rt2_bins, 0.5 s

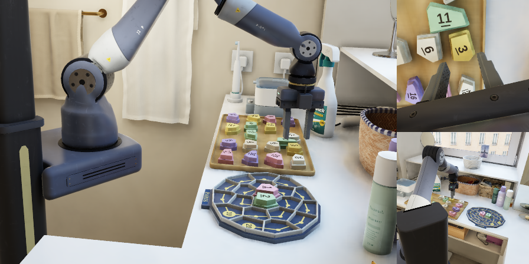R 406 -410 63, 0 0 -100, 75 -66 0, 44. Base. Camera -629 -1000 414, 71 64 -29, 68 -74 4

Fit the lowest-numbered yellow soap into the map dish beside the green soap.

0 128 129 105 128 128 128 154 128 128 128
